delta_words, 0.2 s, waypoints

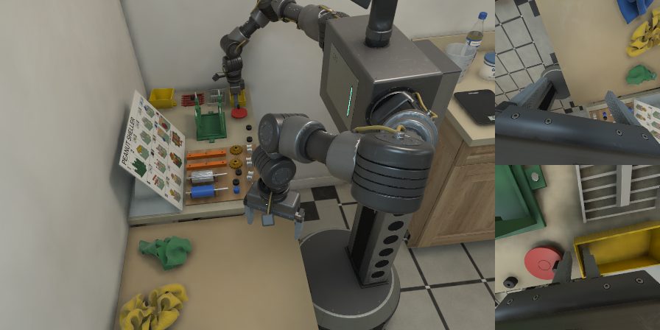R -111 1039 1480, 0 100 0, -9 0 100, 22. L 22 745 545, 0 100 0, -92 0 40, 110. Base. Camera 1059, -4 70 71, 100 6 0

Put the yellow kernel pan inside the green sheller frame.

R right 0 tipaway 0 close 22 L right 0 B500500500
